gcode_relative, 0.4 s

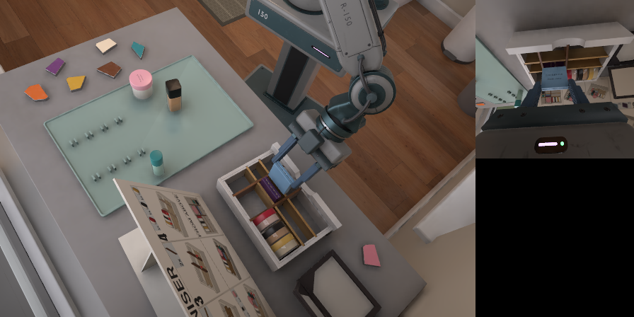R 560 263 124, 49 -15 -86, 31 95 1, 55. Camera 904 291 721, -44 -18 -88, -60 78 14

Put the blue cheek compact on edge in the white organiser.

G91 G1 X2.5 Y-1.0 Z-8.7 A0.0 B0.0 C0.0 S45.0
